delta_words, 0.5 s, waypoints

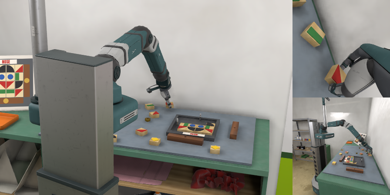R 134 770 2094, 36 93 3, -7 0 100, 22, tips 15 21 124, 15 72 125, 7 44 66. Base. Camera 821, 1 33 94, 100 -2 0

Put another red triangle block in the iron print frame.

R right 63 up 44 near 91 cw 8 close 15t500510498i501490498m500500498 B500500500
